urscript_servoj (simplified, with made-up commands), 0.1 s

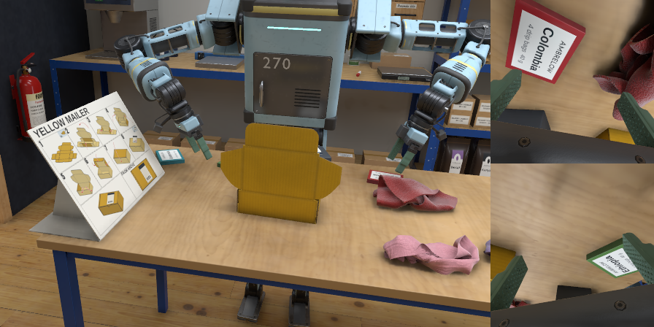R joints 65 69 -75 119 90 -63 -84, 332 -250 90, -11 42 -90, -81 -56 -16, 110. L joints 56 95 -79 130 87 -44 -58, 252 358 88, 4 -37 -93, 100 6 2, 110. Torso joints 485. Base. Camera 1558 99 571, -91 -15 -38, -18 98 3
right: servoj([1.1378, 1.2011, -1.3134, 2.0782, 1.5696, -1.1014, -1.4618])
right: rq_move(0)
left: servoj([0.9726, 1.6590, -1.3783, 2.2681, 1.5154, -0.7714, -1.0115])
left: rq_move(0)
set_torso([0.485])
set_base([0.000, 0.000, 0.0000])

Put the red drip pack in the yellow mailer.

right: servoj([1.1624, 1.2081, -1.3281, 2.0553, 1.5927, -1.2981, -1.8670])
left: servoj([0.9322, 1.7215, -1.3993, 2.2261, 1.6151, -0.8198, -1.3754])
set_base([0.000, 0.000, -0.0005])
